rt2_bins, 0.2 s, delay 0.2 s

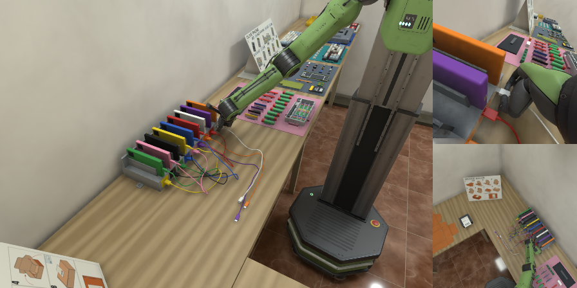R 316 -586 20, 11 -32 -94, -98 -20 -5, 4, tips 18 33 107, 18 59 108, 7 45 63, -10 43 56. Base. Camera 1173 46 789, -62 -47 -63, -59 80 -2

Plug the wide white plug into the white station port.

0 127 129 128 128 128 127 255 128 125 130 128 131 131 128 128 128 128 128 128 128 128 128
